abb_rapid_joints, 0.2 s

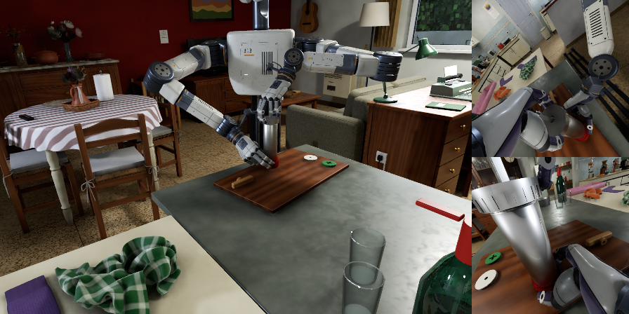R joints 81 25 -133 114 153 36 -9, 399 65 35, -19 72 -67, 97 26 0, 57, tips 15 11 124, 23 82 125, 7 82 125, -10 43 56, -22 41 51. L joints 79 49 -82 140 55 -72 55, 397 71 208, 0 -1 -100, -79 62 0, 61, tips 15 -8 124, 24 -84 125, 6 -84 125, -10 -40 66, -21 -39 59. Torso joints 718. Base. Camera 1546 171 519, -91 -19 -37, -19 98 -4
T_ROB_R: MoveAbsJ [81.0,25.5,-133.0,114.3,153.5,35.9,-8.5], vmax, fine, tool0;
T_ROB_R: g_MoveTo 56.7;
T_ROB_R: Set_thumb [14.8,10.5,124.4];
T_ROB_R: Set_index [23.3,82.4,125.3];
T_ROB_R: Set_middle [6.6,82.1,125.4];
T_ROB_R: Set_ring [-9.7,42.7,55.8];
T_ROB_R: Set_little [-21.8,41.4,50.7];
T_ROB_L: MoveAbsJ [78.8,48.9,-81.9,139.8,55.1,-72.4,55.3], vmax, fine, tool0;
T_ROB_L: g_MoveTo 60.8;
T_ROB_L: Set_thumb [14.8,-8.2,124.5];
T_ROB_L: Set_index [24.1,-84.0,125.5];
T_ROB_L: Set_middle [5.8,-84.0,125.4];
T_ROB_L: Set_ring [-9.7,-40.1,65.9];
T_ROB_L: Set_little [-21.3,-39.2,59.5];
Set_torso [717.6];
Set_base [0.0,0.0,0.0];

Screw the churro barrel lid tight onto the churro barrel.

T_ROB_R: MoveAbsJ [80.9,25.6,-133.0,114.3,153.3,36.0,-8.5], vmax, fine, tool0;
T_ROB_R: g_MoveTo 41.9;
T_ROB_R: Set_thumb [17.9,54.7,112.4];
T_ROB_R: Set_index [21.0,58.6,120.4];
T_ROB_R: Set_middle [6.3,60.5,120.1];
T_ROB_R: Set_ring [-9.9,42.5,55.9];
T_ROB_R: Set_little [-21.3,41.0,51.6];
T_ROB_L: MoveAbsJ [79.1,49.4,-81.9,139.2,57.1,-70.6,51.1], vmax, fine, tool0;
T_ROB_L: g_MoveTo 45.9;
T_ROB_L: Set_thumb [15.3,-14.2,124.5];
T_ROB_L: Set_index [23.5,-81.2,125.5];
T_ROB_L: Set_middle [6.3,-82.7,125.3];
T_ROB_L: Set_ring [-9.7,-40.2,65.9];
T_ROB_L: Set_little [-20.8,-39.2,59.0];
